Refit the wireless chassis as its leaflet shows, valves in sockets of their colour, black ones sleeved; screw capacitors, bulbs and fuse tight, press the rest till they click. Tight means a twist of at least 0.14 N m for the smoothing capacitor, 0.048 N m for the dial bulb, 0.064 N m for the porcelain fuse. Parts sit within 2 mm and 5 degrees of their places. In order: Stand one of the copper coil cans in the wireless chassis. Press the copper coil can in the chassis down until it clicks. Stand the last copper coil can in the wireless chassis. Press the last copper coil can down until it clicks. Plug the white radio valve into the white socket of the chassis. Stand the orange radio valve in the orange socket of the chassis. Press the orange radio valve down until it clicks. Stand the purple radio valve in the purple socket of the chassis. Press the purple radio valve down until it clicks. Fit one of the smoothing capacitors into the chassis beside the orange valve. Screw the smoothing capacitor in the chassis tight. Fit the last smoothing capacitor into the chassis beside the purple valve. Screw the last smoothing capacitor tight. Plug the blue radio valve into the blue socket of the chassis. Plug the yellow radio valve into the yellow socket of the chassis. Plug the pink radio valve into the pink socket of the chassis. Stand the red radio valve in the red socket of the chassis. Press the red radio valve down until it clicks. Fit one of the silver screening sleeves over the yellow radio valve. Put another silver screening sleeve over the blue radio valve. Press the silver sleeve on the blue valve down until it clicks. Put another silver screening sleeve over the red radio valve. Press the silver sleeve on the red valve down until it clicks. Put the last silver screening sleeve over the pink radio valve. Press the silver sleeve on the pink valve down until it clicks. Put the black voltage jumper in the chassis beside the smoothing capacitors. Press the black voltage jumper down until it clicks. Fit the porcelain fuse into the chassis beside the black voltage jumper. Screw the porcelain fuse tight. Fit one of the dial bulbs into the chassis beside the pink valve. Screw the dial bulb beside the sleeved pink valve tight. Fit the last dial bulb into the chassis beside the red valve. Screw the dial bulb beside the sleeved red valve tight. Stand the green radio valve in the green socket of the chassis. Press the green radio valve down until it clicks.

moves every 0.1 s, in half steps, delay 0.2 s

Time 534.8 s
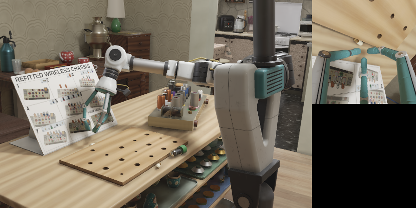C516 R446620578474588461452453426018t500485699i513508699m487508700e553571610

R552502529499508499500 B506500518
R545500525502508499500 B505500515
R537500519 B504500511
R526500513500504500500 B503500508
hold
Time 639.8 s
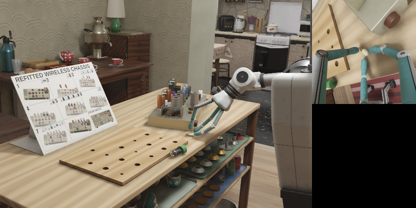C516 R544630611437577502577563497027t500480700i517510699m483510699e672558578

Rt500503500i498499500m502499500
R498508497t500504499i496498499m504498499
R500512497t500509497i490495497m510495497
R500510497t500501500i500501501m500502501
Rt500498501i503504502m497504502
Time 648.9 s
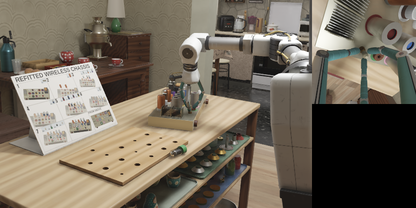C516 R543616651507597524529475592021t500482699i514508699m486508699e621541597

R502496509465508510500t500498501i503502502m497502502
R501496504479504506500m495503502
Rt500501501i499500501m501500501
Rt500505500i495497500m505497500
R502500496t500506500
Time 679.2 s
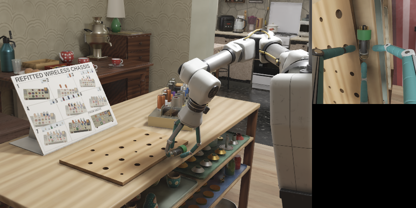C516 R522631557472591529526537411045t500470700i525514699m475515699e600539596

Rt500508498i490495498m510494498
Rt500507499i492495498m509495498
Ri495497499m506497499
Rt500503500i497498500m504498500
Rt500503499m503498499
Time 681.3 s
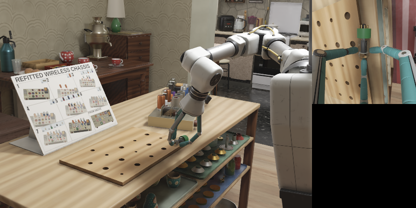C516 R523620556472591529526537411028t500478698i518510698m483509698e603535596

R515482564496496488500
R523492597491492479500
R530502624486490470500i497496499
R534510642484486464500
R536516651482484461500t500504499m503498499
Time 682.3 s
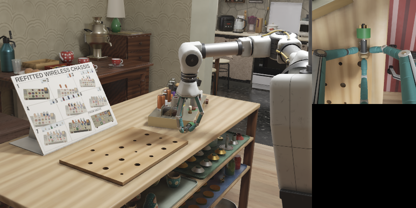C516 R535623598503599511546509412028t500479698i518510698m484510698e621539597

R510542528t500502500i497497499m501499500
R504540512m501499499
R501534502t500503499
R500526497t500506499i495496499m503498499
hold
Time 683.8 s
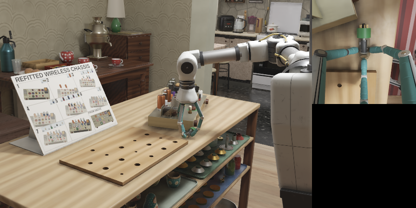C516 R537631605506599510548506412028t500479699i518510698m484509698e620542597

Rt500498500i502501500m498501500
Rt500498500i502501500m498501500
Rt500494500i505502500m494504500
Ri505502500m493504500
Ri504502501m494503501
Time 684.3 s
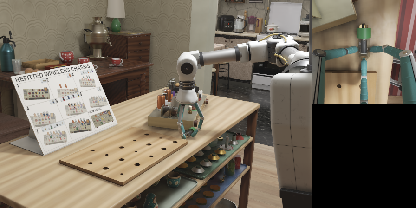C516 R537632605506599510548506412036t500474699i522512699m481511698e620542597

hold
R500498497m498501501
R500482497
R500466497t500497501i502502500m498501500
R500458497502504499500m498501500
R500462497506512498500t500497500i502502500m498501500
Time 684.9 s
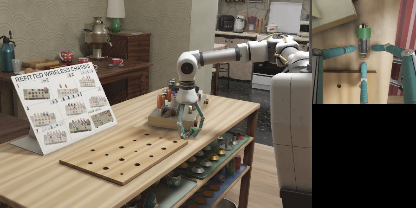C516 R537631605506599510548506412046t500471699i526514700m474515700e620542597

R499472496510522497500t500498500i502501500m498501500
R498482494515534496500t500498500i502501500m498501500
R497488492520544497500t500497500i503501500m497502500
R497490492525550496500i502501500
R497490492527554499500t500497500i503501500m497502500e463480499
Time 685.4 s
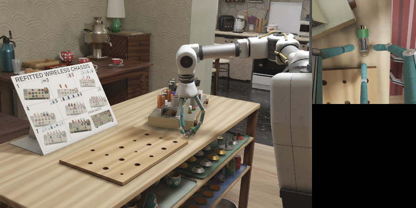C516 R537624605509599514536510407054t500466700i529517700m471516700e618539597

R498490491528554500500i502501500e462480497
R498490491528552500500t500498500i502502500m498501500e465482497
R497490492527550502500t500498500i502502500m498501500e461480496
R497492492528548503500t500497500i503502500m497502500e461486496
R497494492527546504500e463488496
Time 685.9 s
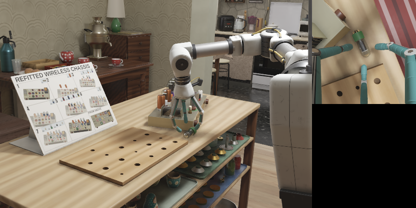C516 R537622605517595527501528404061t500463700i532519700m468518699e610536597

R499494493528542506500t500497500i502501500m498501500
R499494493526540507500
R498492491526538507500t500499500
R497494492523534507500
R497496492522530505500
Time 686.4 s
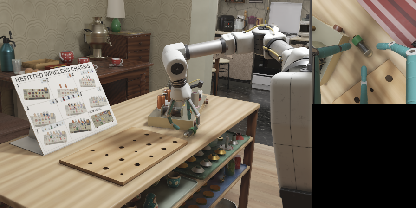C516 R536620605524589538471544415068t500459700i535520699m465520699e603534596

R498500494517524505500
R501502494512516503500
hold
hold
R500500497500500500500
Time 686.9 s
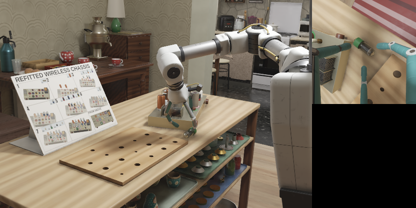C516 R536619604528585545455553428068t500459700i535520699m465520699e598533595

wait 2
R504518502500498500500
R508536507500494500500
R510550510
R512554511
R509546508
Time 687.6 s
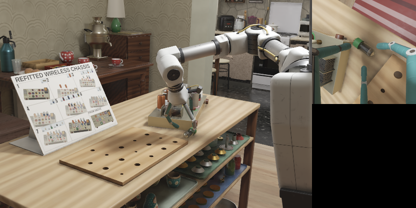C516 R537623605528585545456553427068t500459700i535520699m465520699e598535596

R508538507500498500500e504508502
R504524502
hold
hold
Rm499501500
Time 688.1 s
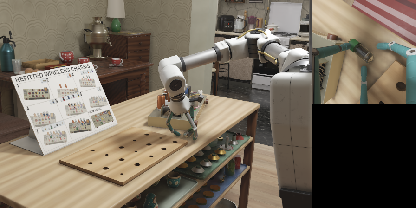C516 R538631607527585546457553427068t500459700i535520699m465520699e598538596

R502502499t500503500i498499500m502499500
Rt500508500i493496500m507497500
Rt500512500i490494500m510495500
Rt500512500i489494500m510495500
Rt500499500i489494500m510494500
Ri489494500m510494500
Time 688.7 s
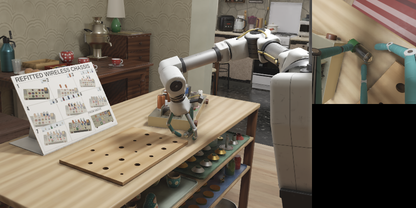C516 R538631607527585546457553427052t500466700i527515699m473516699e599538596

Rt500505498i498499499m502499499
Rt500512498i496498498m504498498
Rt500513498i495498497m505498497
Rt500509499i494497498m506497498
Rt500508499i495498499
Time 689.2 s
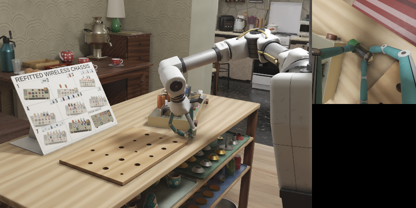C516 R538631607527585546457553427037t500469699i519510699m480511698e599537596

R500498497
R500494497
R500486497
R499480496
R498468494t500502499i495498498
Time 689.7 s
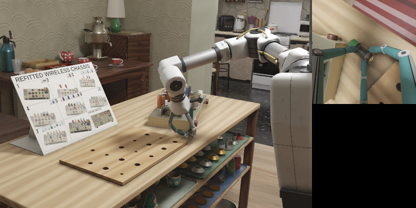C516 R538630607527585546458553427033t500474699i518510699m481510698e599537596

R497460492t500506499i490496497m510496498
R497456492t500506499i489495497m511495498
R498456491t500506499i488495497m512495497
R498468491t500504499i487495496m513495496
Rt500504499i485495496m515495496
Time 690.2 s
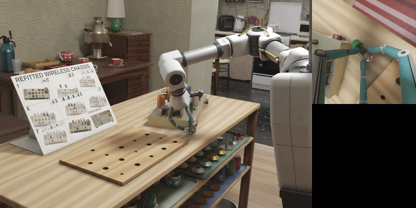C516 R538623606527585545457553427025t500483697i518507698m481508698e600534596

R499494496t500504499i484495495m516494495
Rm516495495
hold
hold
R502480506500502503500
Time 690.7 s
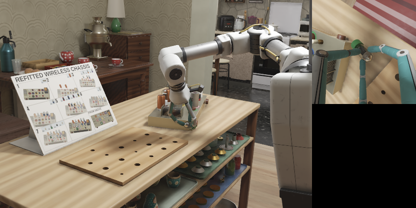C516 R537620606527585545457553427023t500485697i517506698m482506698e600534596

R504460515499504508500i484496495
R511438533497508518500
R516426546494514531500m517496495
R522422559488520543500
R524424568484526554500
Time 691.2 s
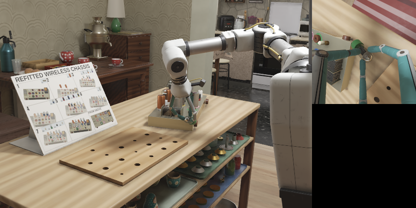C516 R538612610522588543451548427022t500485697i517506698m482507698e608532596

R527430576480532559500
R526436581476534560500
R527446588473534560500
R527456591469534558500m517496495
R529468597467534555500i483497495
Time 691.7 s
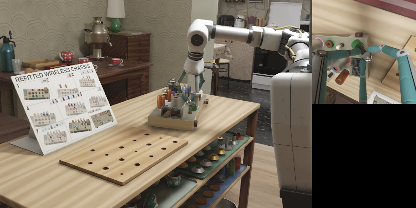C516 R541599624493596528424513437022t500485697i517506698m482507698e634538595

R530480599463534553500
R530494602461534551500
R531504603457534549500m517497495
R530512602456532548500
R528518600455530543500
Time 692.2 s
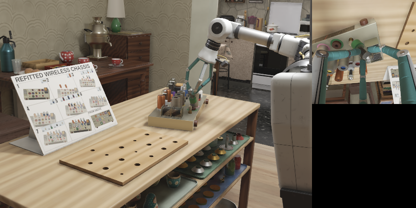C516 R544595643463592507414468459022t500485696i517506698m482507698e647545592

R527524598460526537500e472506512
R526530594467522529500
R521532578478516520500
R515530557487510513500
R508522532m518497495
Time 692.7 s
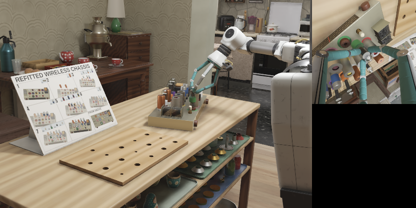C516 R548599662441580491421441487022t500485696i517506698m482507698e642547594

hold
hold
Rt500502499i482497494
hold
hold
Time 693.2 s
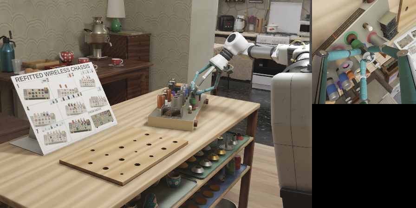C516 R549602667439579490422438490022t500485696i517506698m482508698e639548595

Rm518496494
Ri482498494
R501498494
Rt500501500
hold
hold
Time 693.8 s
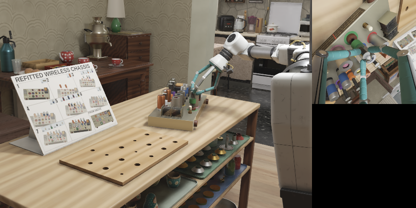C516 R549602667439579490422438490022t500485696i517507698m482507698e639548594

R502508493501500502500
R502516493500500503500
R502524493m518497494
R502526493500500503500
R501524494
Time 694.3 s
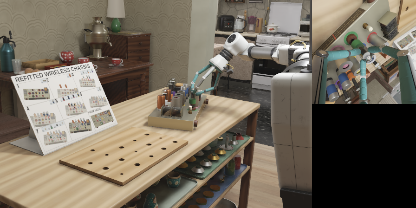C516 R549603666438578491423437490023t500485696i517507698m482507698e640549594

R502520496
R502514496
hold
hold
Rm519497494
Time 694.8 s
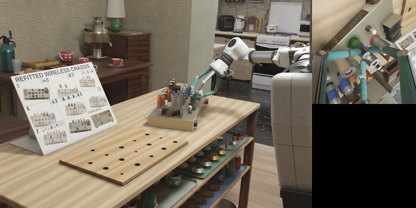C516 R549607666437577490423437490023t500485696i517507698m482508698e640550594

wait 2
Ri491498497m509498497
Rt500499500i499500500m500499500
Ri501500500m499500500
Rt500498500i501501500m499501500
Rt500497500i502501500m499501500
Rt500497500i502502500m498502500
Rt500497500i502502500m498502500
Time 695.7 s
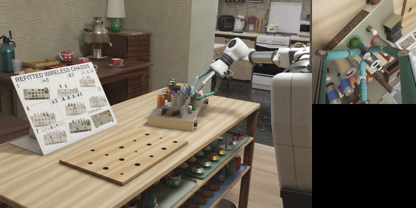C516 R549608666438578490423437490027t500483696i519508698m479509699e640550594

Rt500497501i502502500
Rt500495502i502502501m499502501
Rt500494503i502503501m499502501
R499498496501500494500t500495502m499502501
R496496495502500486500t500497501
R489494493506500472500t500498500
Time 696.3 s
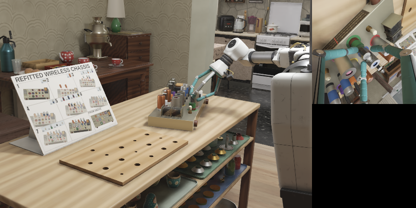C516 R549608666438578490423437490038t500476699i523512699m477512699e640550594

R485492494508500458500i501501500m500501500
R481492492509500444500t500501500i499500500m501500500
R479490493509500434500t500501500
R479490493510500433500t500502500i497499500m504498499
R479490493510500436500t500510498i487493497m514492496
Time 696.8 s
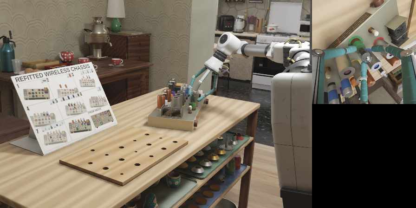C516 R548608666458590493410457487040t500474699i523513699m477513700e628544597

R484492492510500446500t500502499i497498499m504498499
R488494494509500457500t500498501i503501501m497502501
R493496495505500471500m493504502
hold
R501500494501500492500t500505500i496498500m504498500
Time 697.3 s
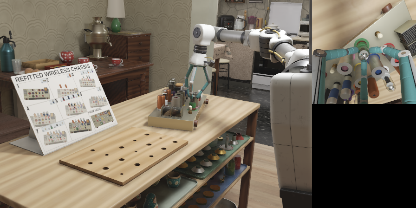C516 R547607666495600499401495486033t500476699i520511699m481511699e608536597

Rm504497500
Rt500505500m504497500
Rt500504499i496497499m504497499
Rt500513496i485491495m515491495
hold
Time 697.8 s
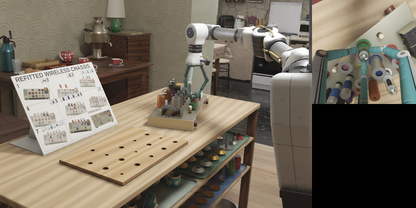C516 R547607666501600500401501486027t500480700i517510699m482510700e605536597

R502504496t500517494i479488491m521488491
R502512496t500521492i473484488m527485488
R502520496t500521492i473484487
R502526496t500522492i471483487m529484487
R502528496t500525491i467480484m533481485
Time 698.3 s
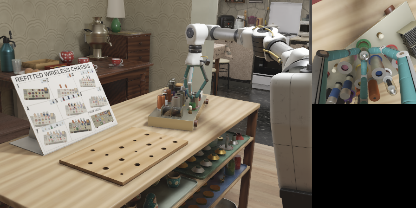C516 R547607666501600500401501486022t500483698i515509699m485509699e605536597

Rt500528489i464478481m536479482
R502526499t500530487i462478480m538478480
hold
Rt500531488
hold
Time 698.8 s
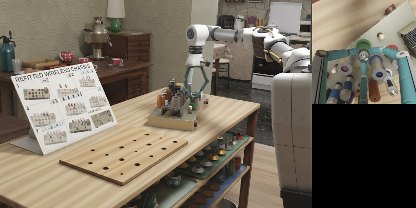C516 R547608666500600500401500486021t500483697i514508698m485508698e605537597

R501522494
R501514494
R501506494
R501498494
R501492494
R501492494
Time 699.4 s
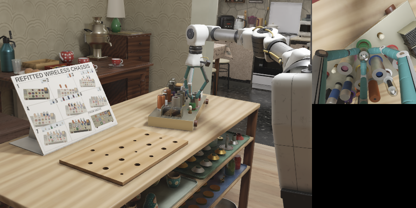C516 R547608666500600500401500486021t500483697i514508698m485507698e605537597

hold
Rt500524492i471483487m529484487
Rt500521493i473485489m527486489
hold
Ri473485488
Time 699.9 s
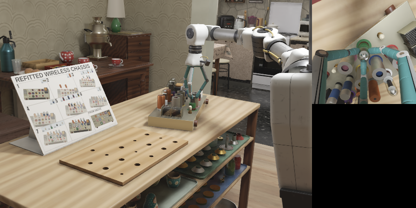C516 R547607666501600500401501486022t500482698i515508698m485508698e605536597

R501496494t500520494i475486490m524487490
R501500494t500518495i477487491m522488491
R501502494t500509497i488493496m512494496
Rt500500499i499500500m501500500
Rt500499499i501501500m499501500
Rt500499500i501501500m499501500
Rt500499500i502501500m499501500
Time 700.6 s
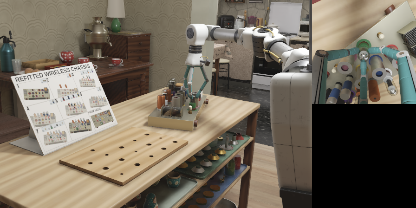C516 R547607666500600500401500486025t500480698i516509699m483508699e605536597

Rt500499500i502501500m498501500
Rt500497500i503502500m497502500
hold
Ri502502500m498502500
Ri502501500
R502494496t500499500i502501500m499502500
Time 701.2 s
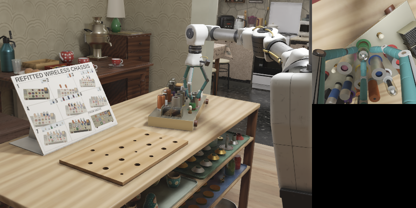C516 R547608666501600500401501486034t500476698i520511699m479511699e605536597

R502482496t500499501
R501466494t500499501m499501500
R501452494t500499501i501501501
R501448494
R501452494
R503466495
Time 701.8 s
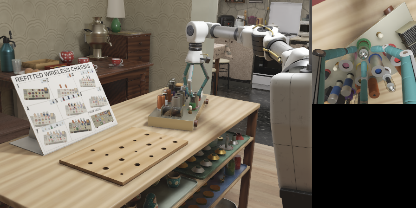C516 R547602666501600500401501486038t500474700i522513699m478513699e604534596

R503480495
hold
hold
hold
hold
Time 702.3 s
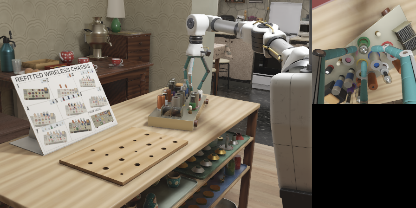C516 R547597666501600500401501486039t500474700i523513700m478513699e604532596

B506495500
B515484500
B526472500
B534463500
R506508508 B540458499
B541458499
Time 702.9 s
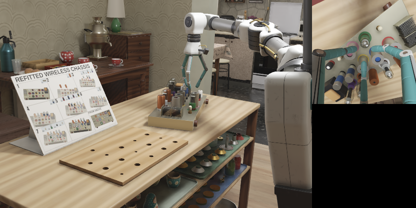C516 R544596675501600500401501486039t500474700i523513700m478513699e600533609

B538461499
B533467500
B525476500
B514487500
hold
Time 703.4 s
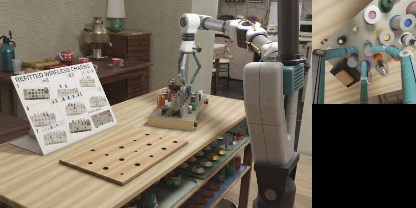C516 R540597705500600499401500486039t500474700i523513700m478513699e596532635

hold
hold
R502504496
hold
hold
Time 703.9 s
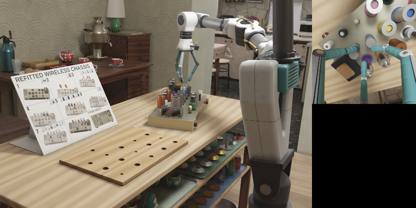C516 R538596706501600500401501486039t500474700i523513700m478513699e596532636

hold
hold
hold
hold
R501492489
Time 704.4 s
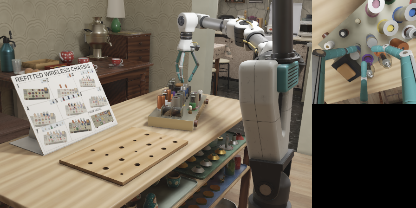C516 R539597707501600500401501486039t500474700i523513700m478513699e596532637

R500486484
R498488468
R496496457501500502500
R498508456
R498516463
R498514476
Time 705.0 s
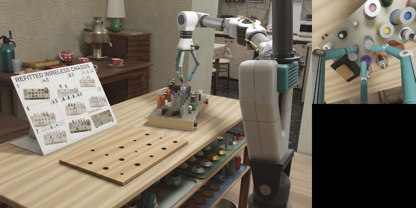C516 R538595702500600500401501486039t500474700i523513700m478513699e601531637

hold
hold
hold
hold
hold
hold
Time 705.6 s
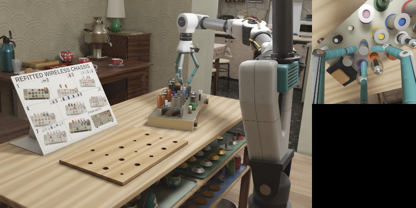C516 R538597699500600500401500486039t500474700i523513700m478513699e604531637

R503500498
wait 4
R500514497
R500526497
R502536496
R502538496
